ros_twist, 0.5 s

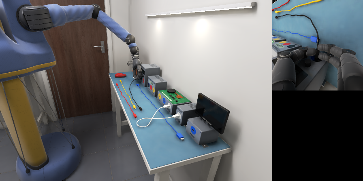R 566 -662 41, -39 -42 -82, 53 63 -57, 4, tips 0 -15 159, 15 9 159, -15 13 160. Base. Camera -471 -1287 491, 77 48 -42, 53 -85 0

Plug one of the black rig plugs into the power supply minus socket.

twist: {linear: {x: -0.003, y: 0.004, z: 0.001}, angular: {x: 0.00, y: 0.00, z: 0.00}}
gripper: {position: 0.000}
thumb: {thumb_x: 0.000, thumb_y: 0.000, thumb_z: 0.000}
index: {index_x: 0.000, index_y: 0.000, index_z: 0.000}
middle: {middle_x: 0.000, middle_y: 0.000, middle_z: 0.000}
cmd_vel: {linear: {x: 0.000, y: 0.000}, angular: {z: 0.000}}
